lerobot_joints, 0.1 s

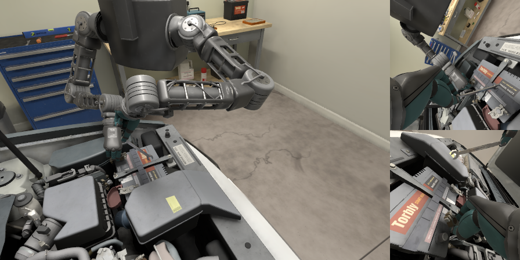R joints 22 19 -66 117 0 -80 29, 380 40 225, 12 -15 -98, 79 62 0, 0, tips 17 42 122, 17 51 123, 6 45 63, -10 43 55. L joints 49 58 -46 113 111 -82 -99, 438 168 417, 31 -31 -90, 73 68 1, 0, tips 16 -41 124, 17 -52 124, 7 -45 63, -10 -43 56. Torso joints 376. Base. Camera 850 593 849, -73 -32 -60, -38 92 -3
{"right_j1.pos": 21.6, "right_j2.pos": 19.4, "right_j3.pos": -65.6, "right_j4.pos": 117.1, "right_j5.pos": 0.3, "right_j6.pos": -80.4, "right_j7.pos": 29.2, "right_grip.pos": 0, "right_thumb_x.pos": 16.6, "right_thumb_y.pos": 41.9, "right_thumb_z.pos": 122.2, "right_index_x.pos": 17.2, "right_index_y.pos": 51.0, "right_index_z.pos": 122.9, "right_middle_x.pos": 6.3, "right_middle_y.pos": 44.9, "right_middle_z.pos": 62.6, "right_ring_x.pos": -10.0, "right_ring_y.pos": 43.0, "right_ring_z.pos": 55.3, "left_j1.pos": 48.9, "left_j2.pos": 57.9, "left_j3.pos": -46.4, "left_j4.pos": 112.6, "left_j5.pos": 111.1, "left_j6.pos": -81.9, "left_j7.pos": -99.2, "left_grip.pos": 0, "left_thumb_x.pos": 16.0, "left_thumb_y.pos": -40.8, "left_thumb_z.pos": 124.1, "left_index_x.pos": 16.7, "left_index_y.pos": -52.2, "left_index_z.pos": 124.0, "left_middle_x.pos": 6.8, "left_middle_y.pos": -44.8, "left_middle_z.pos": 63.0, "left_ring_x.pos": -10.0, "left_ring_y.pos": -43.3, "left_ring_z.pos": 55.8, "t1.pos": 376.1, "forward.pos": 0.0, "left.pos": 0.0, "turn_left.pos": 0.0}

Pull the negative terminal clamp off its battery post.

{"right_j1.pos": 22.7, "right_j2.pos": 16.5, "right_j3.pos": -66.5, "right_j4.pos": 114.2, "right_j5.pos": -0.2, "right_j6.pos": -79.9, "right_j7.pos": 29.8, "right_grip.pos": 0, "right_thumb_x.pos": 22.0, "right_thumb_y.pos": 69.8, "right_thumb_z.pos": 107.2, "right_index_x.pos": 22.2, "right_index_y.pos": 25.1, "right_index_z.pos": 108.9, "right_middle_x.pos": 6.3, "right_middle_y.pos": 44.7, "right_middle_z.pos": 62.8, "right_ring_x.pos": -10.0, "right_ring_y.pos": 42.6, "right_ring_z.pos": 55.5, "left_j1.pos": 48.9, "left_j2.pos": 58.0, "left_j3.pos": -46.4, "left_j4.pos": 112.5, "left_j5.pos": 111.2, "left_j6.pos": -82.0, "left_j7.pos": -99.4, "left_grip.pos": 0, "left_thumb_x.pos": 16.7, "left_thumb_y.pos": -55.6, "left_thumb_z.pos": 118.2, "left_index_x.pos": 18.9, "left_index_y.pos": -39.2, "left_index_z.pos": 118.8, "left_middle_x.pos": 6.8, "left_middle_y.pos": -44.8, "left_middle_z.pos": 63.0, "left_ring_x.pos": -10.0, "left_ring_y.pos": -43.4, "left_ring_z.pos": 56.6, "t1.pos": 376.3, "forward.pos": -0.1, "left.pos": 0.1, "turn_left.pos": 0.0}
